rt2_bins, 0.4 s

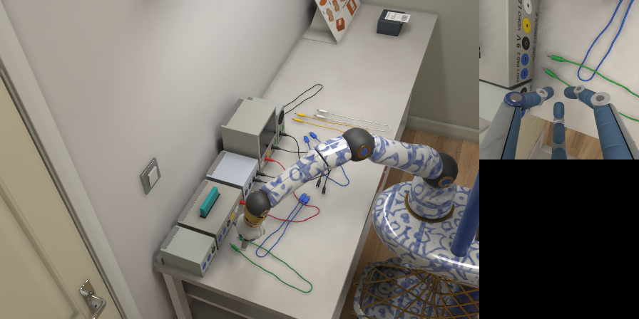R 567 374 921, 28 -10 -96, -90 33 -29, 20, tips 0 -18 146, 15 9 146, -16 9 146. Base. Camera 68 1230 2287, 35 -61 -71, -90 -43 -8

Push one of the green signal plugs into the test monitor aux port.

0 142 127 100 128 128 128 218 128 128 129 128 129 129 128 128 129 128 128 128
